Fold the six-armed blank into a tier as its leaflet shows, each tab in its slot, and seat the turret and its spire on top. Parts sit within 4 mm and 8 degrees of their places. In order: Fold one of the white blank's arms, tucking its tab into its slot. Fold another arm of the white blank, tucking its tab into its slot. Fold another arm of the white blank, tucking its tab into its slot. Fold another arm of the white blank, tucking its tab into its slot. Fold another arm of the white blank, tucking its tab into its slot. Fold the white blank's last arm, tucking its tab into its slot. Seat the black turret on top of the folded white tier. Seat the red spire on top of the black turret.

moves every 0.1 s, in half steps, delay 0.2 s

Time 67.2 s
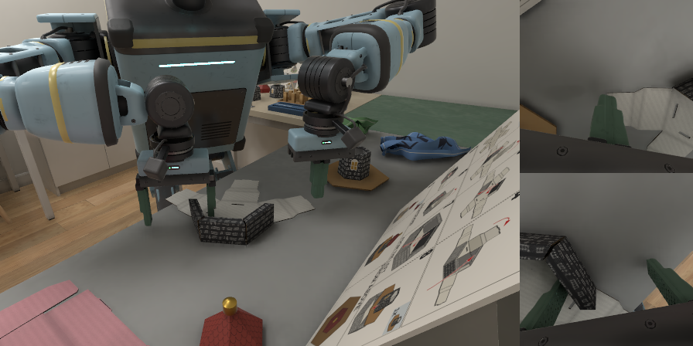C526 R461581369496600500403496477100e388521352 L526578383500600500403500476000e580502435

R502514494500492500500 L497524512502492501500e499502498
R501510498 L498514501e497496495
Le499500498
L501502498
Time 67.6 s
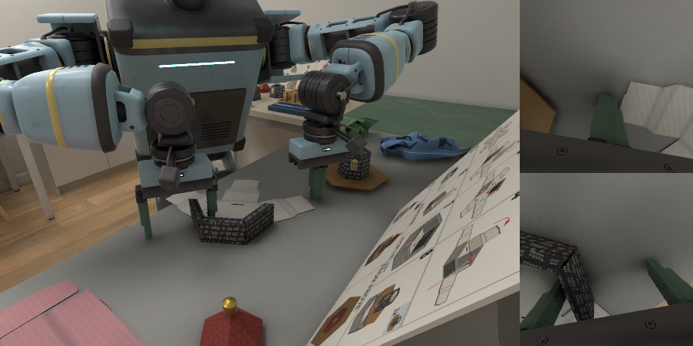C526 R463583365497600499408496461099e388522352 L527584390500600500408500461000e583504438

hold
L501502498
R500502500 L494502490502502494500
R502500501 L488502482503504490500
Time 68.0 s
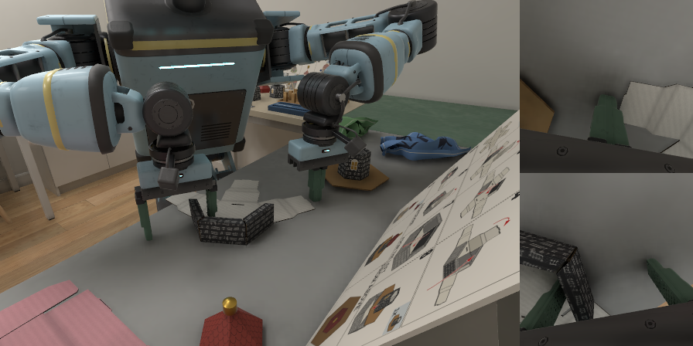C526 R463583365497600499408497461100e388522352 L526585390500600500408500461000e582504438

R500508500 L490502485502502492500
R500516500
R498516499 L497500495
R498516499 L495496495499502504500
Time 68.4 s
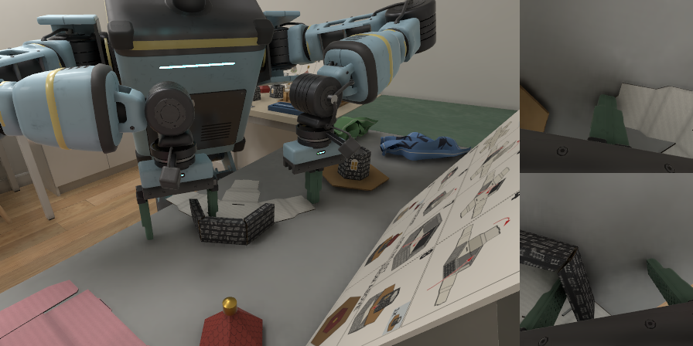C526 R463583365497600499408497461100e388522352 L525584388505600502408505462000e579503433

L493488494495502511500
L491480495490500522500
L489476495487500532500
L487478494486502536500
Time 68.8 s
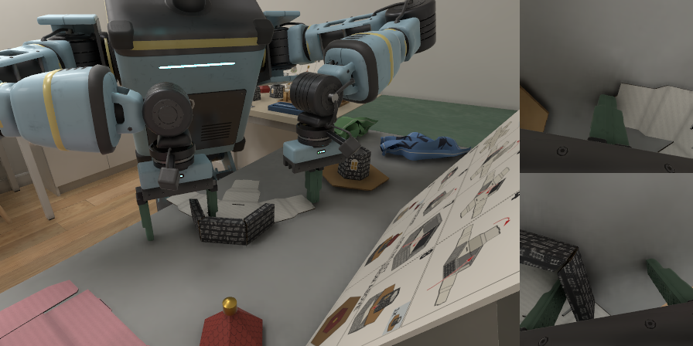C526 R463583365498600499408498461099e388523352 L525583388502600501407503462000e580503434

L485484494486502536500
L483490493487500534500
L481500493488500530500e516522533
L478508490491502525500
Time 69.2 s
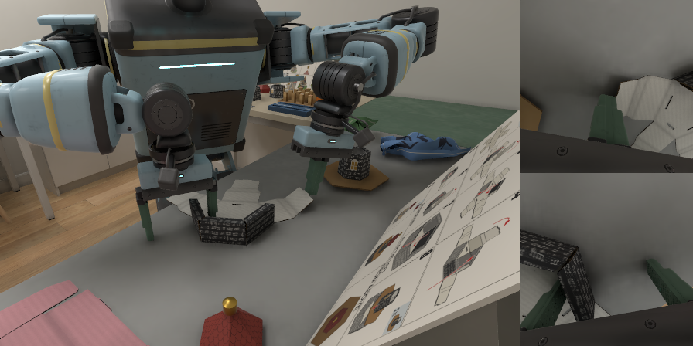C526 R463583365499600499408498461099e387523352 L523579387482598492409480463000e588507446

R498516499 L475510487492502521500
L474510489494500515500
L482510491499498502500
L491516495506500487500
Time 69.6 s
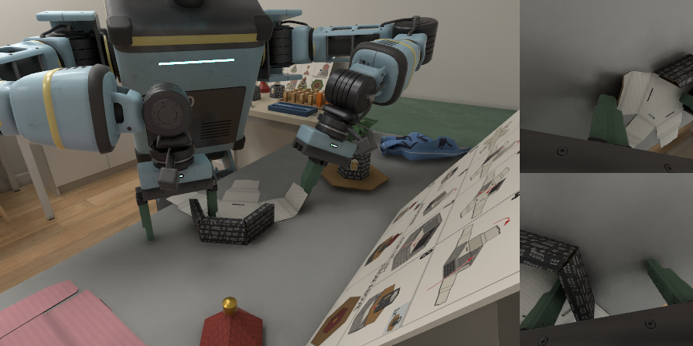C526 R463583365499600499408499461099e387522352 L518580386461591484416458466000e590512450

L497518497509500473500
L499514498513500468500
L499500498510500480500e479474463
L497484497503500495500
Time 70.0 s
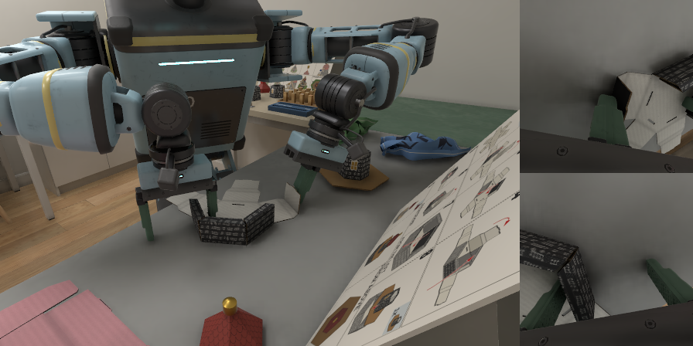C526 R463583365499600499408499461099e387522352 L516582385468594487413465465000e587511444

L491468495496500507500
L484460491494500515500
L476462489492500521500
L469470485489500524500
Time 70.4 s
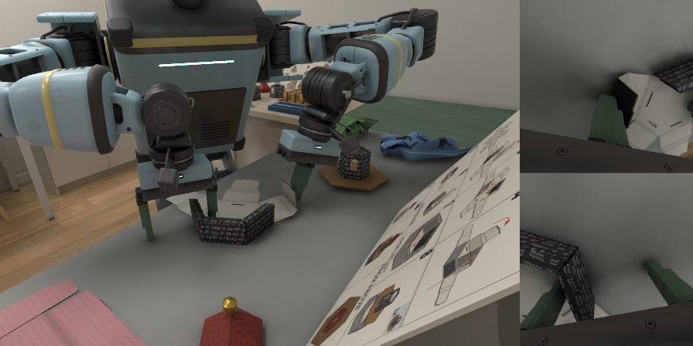C526 R463583365499600499408499461099e387522352 L514579384474596489411472464000e585508440

L463484484492500521500
L461496483497500512500e487504478
L469514485500500500500e482496468
L482530491503500490500
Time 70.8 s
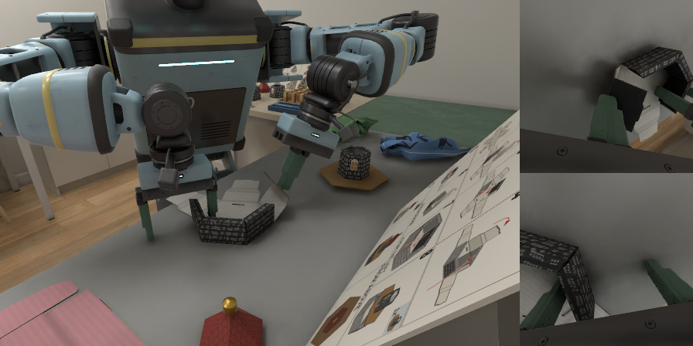C526 R463583365499600499408499461099e387522352 L508572381459590483417456466000e586510442

L499532498506500485500
L510524501506500485539
L517520505506500487500
L525512507505500489500
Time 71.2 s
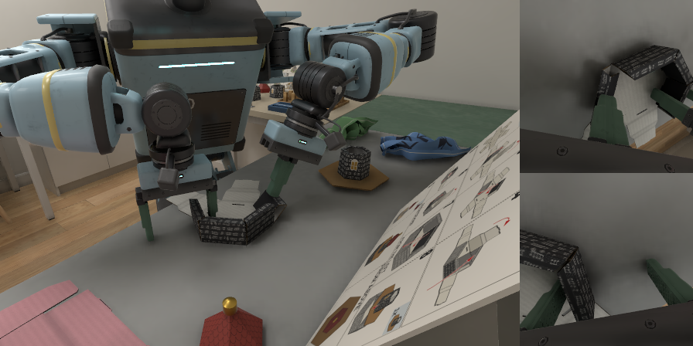C526 R463583365499600499408499461099e387522352 L503575380462591484415459466000e582508436

L521504506501500498500
L512502503496500507500
L501504498494500515500
L491506495493500517500
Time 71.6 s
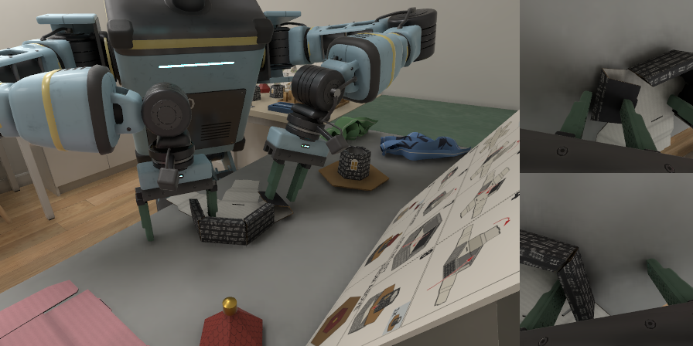C526 R463583365499600499408499461099e387522352 L508578381470595488412467465039e582508436

L484506491494500515500
L480502490497500512491
L478494490502500499500
L478488490506500485500e468466456
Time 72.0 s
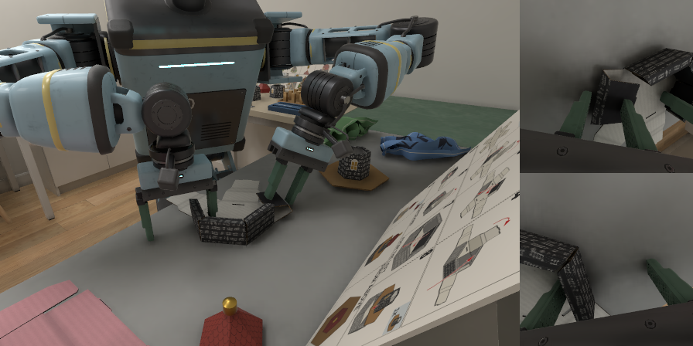C526 R463583365499600499408499461099e387522352 L506579381460590483417456466039e585512440

L482490491508500477500
L489496493512500472500
L491502494512500470500
L491504494512500470500
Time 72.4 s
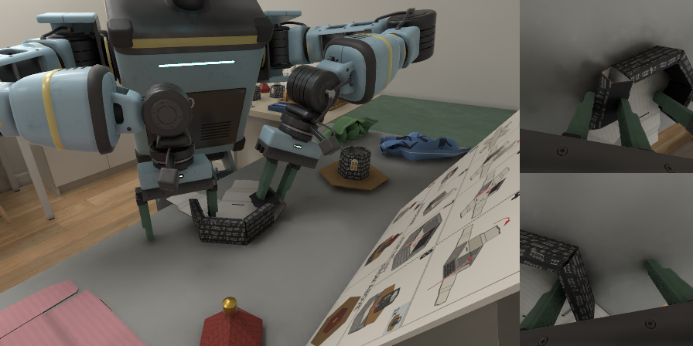C526 R463583365499600499408499461099e388522352 L502577379467593486413464465030e579507432

L491508495512500472500
L493512496511500474500
L495516497507500481500
L497518497503500488500
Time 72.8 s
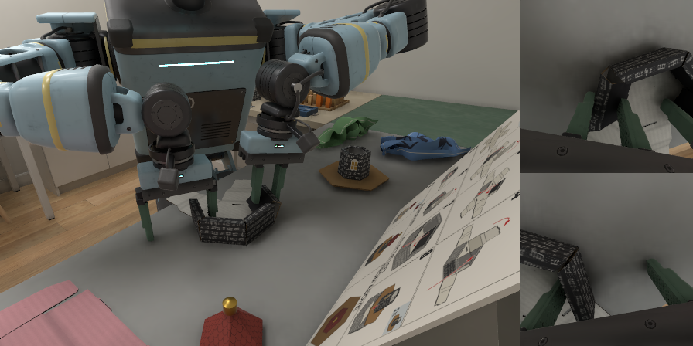C526 R463583365499600499408499461099e387522352 L499578378489599495408488463030e568502421

L501518498
L501514498502500499500
L501510498502500501489
L501504498500500500500
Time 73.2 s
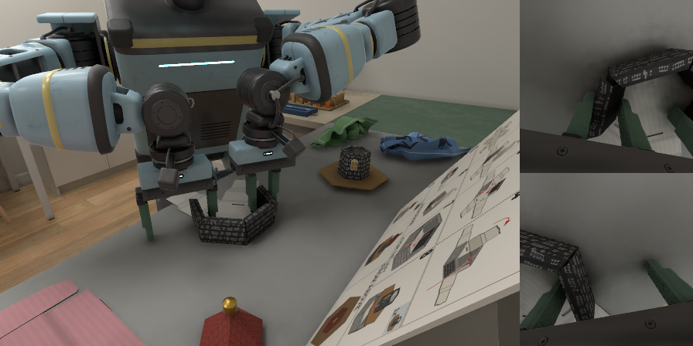C526 R463583365499600499408499461099e387522352 L499581378499600499407499462030e562501416

hold
hold
L502502501500500500490
L502502501500500500490
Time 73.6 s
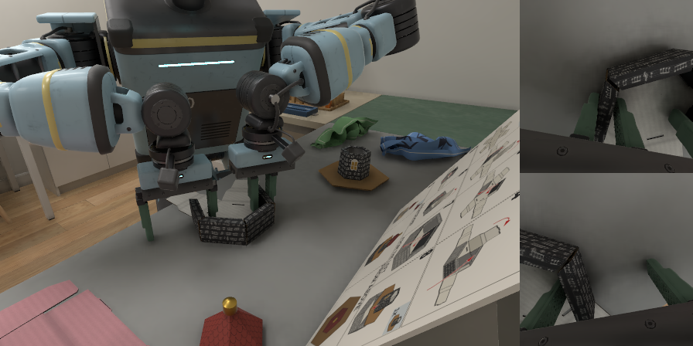C526 R463583365499600499408499461099e387522352 L498582377499600500407499462020e562502416

L501504498
L501510498
L501518498501500498500e491502494
L501522498501500498508
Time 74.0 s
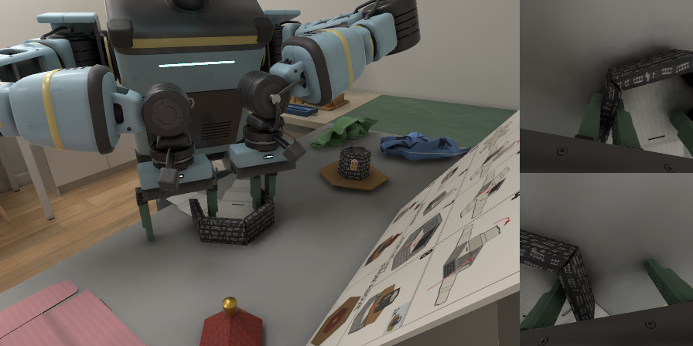C526 R463583365499600499408499461099e387522352 L499582378499600499407499462014e562502416

L500522500
L500518500
hold
hold
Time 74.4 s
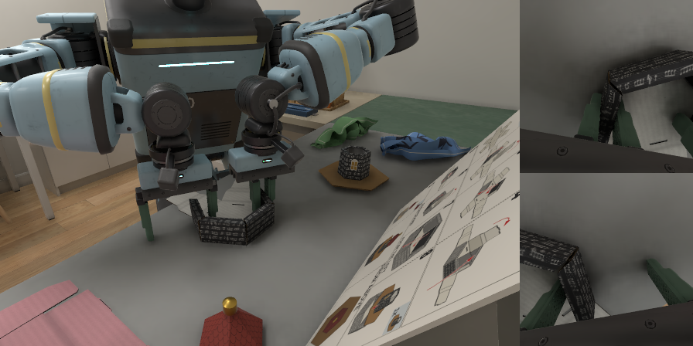C526 R463583365499600499408499461099e387522352 L499584377500600499407500462015e561502415

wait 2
R498506499 L502504501
R499496502498504506500 L502498499502504501500
R496492515498520506500 L505496491502520501500
R492492531499538504500 L505496481501540498500
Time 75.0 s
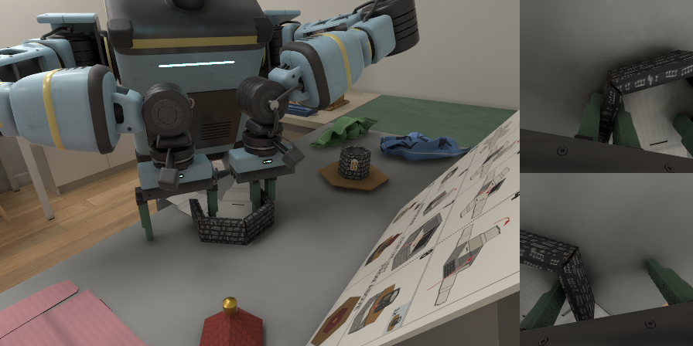C526 R463583365498600499408498462100e388522352 L499584377500600499407500463015e561502415

R492496545499554502500e506496500 L503498472501556498500
R496500553499566502500 L501500465500566500500
R502500554500570500500 L498500462500570500500e485508488
R508500554500570500500 L493500463498570499500e481504487
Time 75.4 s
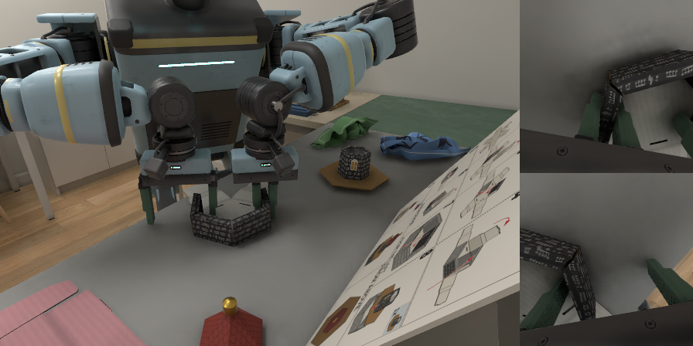C526 R462582373496600500400496494100e389521352 L500583373500600500400500496015e560504414

R516502550500564500500 L488500466498566499500
R520502543500558500500 L485500471500560500500
R516506531502544501500 L487500480500546500500
R511510520500530500500 L491500487500530500524
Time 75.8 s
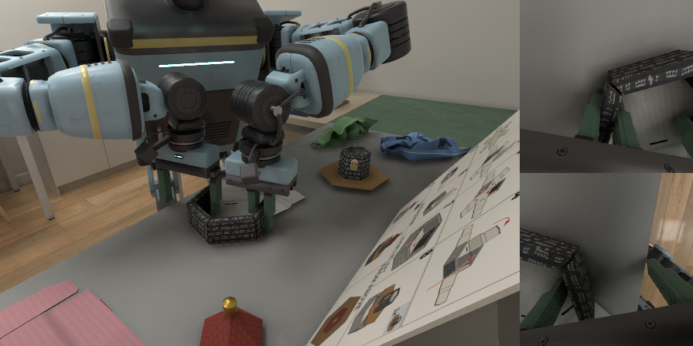C526 R464582384496600501410496543100e394523352 L498584365500600500411500546014e556506411

R506510510500516500500 L496500493500516500500
R501510504
R499510502
L500502500
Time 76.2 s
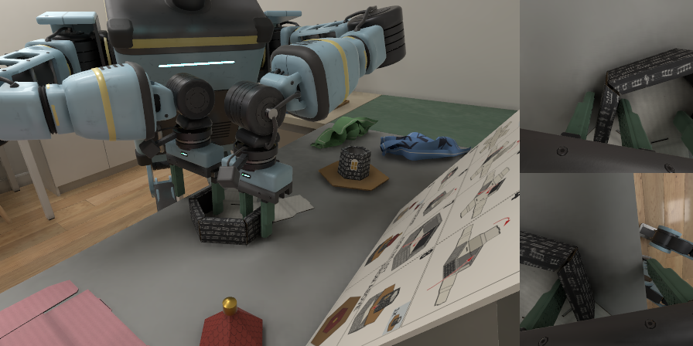C526 R466583388497600502420496560100e398525352 L496583362500600500422500563038e554508410

hold
hold
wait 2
R499498502 L500480500
R499490502 L502458501e503470505
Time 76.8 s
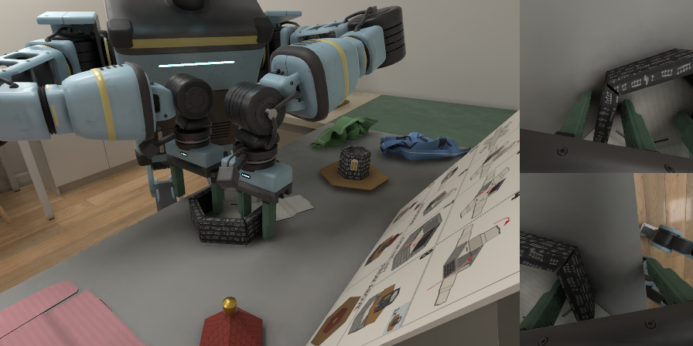C526 R466583388498600501420497560100e398525352 L496584362500600500422500563038e554508410

R498488501502496501500 L508446502500494500500
R492492498502494501500 L515446506500484500500
R487496486500480500500 L530458504500472500500
R484500473500464500500e477486500 L547474502500462500461
